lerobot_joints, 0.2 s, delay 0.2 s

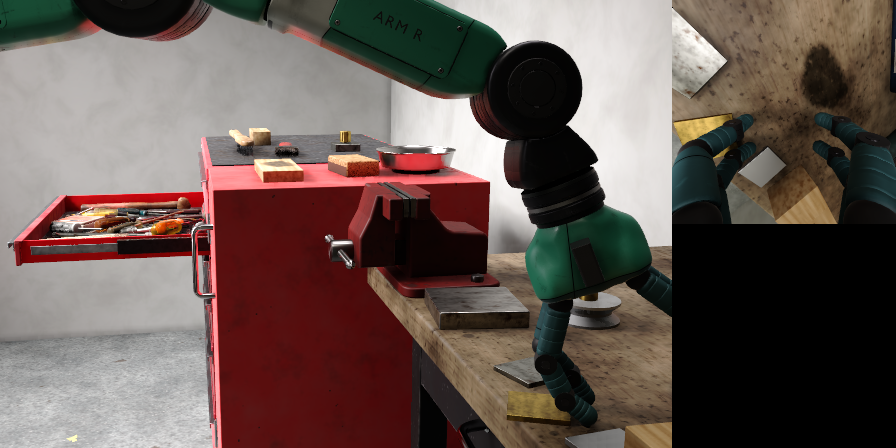R joints 56 73 41 -7 43 17, 470 -649 31, 14 -36 -92, 33 -86 39, 68, tips 18 -41 147, 18 42 146, -18 42 146, -18 -42 146. Torso joints 888. Camera -155 -789 281, 81 56 -19, 57 -82 0
{"j1.pos": 56.1, "j2.pos": 73.2, "j3.pos": 41.3, "j4.pos": -7.4, "j5.pos": 43.4, "j6.pos": 17.2, "grip.pos": 54, "thumb_x.pos": 18.4, "thumb_y.pos": -41.5, "thumb_z.pos": 146.7, "index_x.pos": 18.4, "index_y.pos": 42.4, "index_z.pos": 146.4, "middle_x.pos": -18.4, "middle_y.pos": 42.4, "middle_z.pos": 146.4, "ring_x.pos": -18.4, "ring_y.pos": -42.4, "ring_z.pos": 146.4, "t1.pos": 887.6}

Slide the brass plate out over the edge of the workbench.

{"j1.pos": 56.3, "j2.pos": 70.2, "j3.pos": 48.5, "j4.pos": -1.7, "j5.pos": 38.4, "j6.pos": 3.6, "grip.pos": 55, "thumb_x.pos": 18.4, "thumb_y.pos": -42.9, "thumb_z.pos": 146.9, "index_x.pos": 18.4, "index_y.pos": 42.8, "index_z.pos": 146.4, "middle_x.pos": -18.4, "middle_y.pos": 42.8, "middle_z.pos": 146.4, "ring_x.pos": -18.4, "ring_y.pos": -42.7, "ring_z.pos": 146.4, "t1.pos": 887.4}
